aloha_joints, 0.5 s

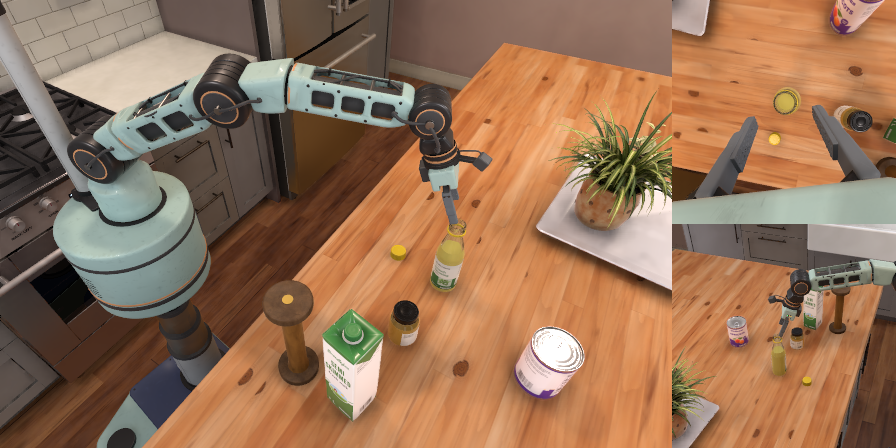R joints 66 56 9 41 -9 63 3, 405 -723 253, 16 -31 -94, -89 -46 0, 65. Torso joints 353. Camera -242 -965 858, 53 47 -71, 65 -76 -2
[1.149, 0.982, 0.160, 0.717, -0.153, 1.099, 0.054, 0.81, 0.353]

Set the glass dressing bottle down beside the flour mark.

[1.146, 1.045, 0.153, 0.712, -0.153, 1.039, 0.054, 0.81, 0.353]
